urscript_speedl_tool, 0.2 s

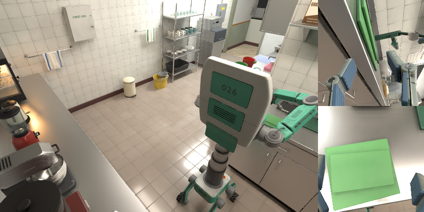R 1072 970 1361, 54 81 24, 41 0 -91, 116. L 894 1133 1301, 95 0 30, 0 -100 0, 50. Base. Camera 1146, 0 58 81, 100 0 0

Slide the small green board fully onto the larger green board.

speedl(in_tool([0.020, -0.013, -0.051, 0.17, 0.04, -0.19]), a=5) # right
rq_move(0) # right
speedl(in_tool([0.000, 0.000, 0.000, 0.00, 0.00, 0.00]), a=5) # left
rq_move(146) # left
set_base([0.000, 0.000, 0.00])
